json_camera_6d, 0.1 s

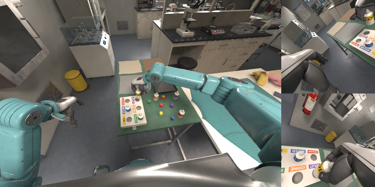R -16 -8 613, 1 64 77, -82 -44 37, 28, tips 16 23 125, 22 66 126, 4 66 125. L -298 96 451, 0 64 76, 14 76 -64, 96, tips 15 12 123, 21 -106 124, 4 -106 125. Base. Head -8 50. Camera 1427, 0 -64 -77
{"right": {"position": [-0.016, -0.008, 0.613], "rotation": [-0.574, 0.631, -0.521, -0.819, -0.435, 0.375], "gripper": 0.028, "thumb": [0.016, 0.023, 0.125], "index": [0.022, 0.066, 0.126], "middle": [0.004, 0.066, 0.125]}, "left": {"position": [-0.298, 0.096, 0.451], "rotation": [0.990, -0.106, 0.089, 0.138, 0.757, -0.638], "gripper": 0.096, "thumb": [0.015, 0.012, 0.123], "index": [0.021, -0.106, 0.124], "middle": [0.004, -0.106, 0.125]}, "base": [0.000, 0.000, 0.000], "head": [-0.139, 0.872]}

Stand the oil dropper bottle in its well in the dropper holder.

{"right": {"position": [-0.037, 0.025, 0.585], "rotation": [-0.573, 0.628, -0.526, -0.819, -0.434, 0.375], "gripper": 0.013, "thumb": [0.017, 0.037, 0.122], "index": [0.021, 0.056, 0.123], "middle": [0.004, 0.061, 0.124]}, "left": {"position": [-0.298, 0.096, 0.451], "rotation": [0.990, -0.106, 0.089, 0.138, 0.758, -0.638], "gripper": 0.096, "thumb": [0.015, 0.012, 0.123], "index": [0.021, -0.106, 0.124], "middle": [0.004, -0.106, 0.125]}, "base": [0.000, 0.000, 0.000], "head": [-0.141, 0.872]}
